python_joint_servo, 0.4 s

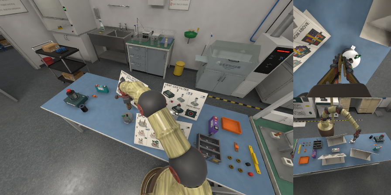R joints -44 36 23 64 -1 57 113, 552 500 152, 1 -1 -100, -93 -37 0, 3. Torso joints 282. Base. Camera 55 217 921, 65 14 -75, 22 -97 0
arm.servo_j([-0.768, 0.634, 0.394, 1.116, -0.015, 0.994, 1.972])
arm.gripper.move(0.003)
torso.move(0.282)
base.move(0.000, 0.000, 0.000)

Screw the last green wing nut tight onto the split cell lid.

arm.servo_j([-0.773, 0.657, 0.401, 1.106, -0.007, 0.970, 1.964])
arm.gripper.move(0.000)
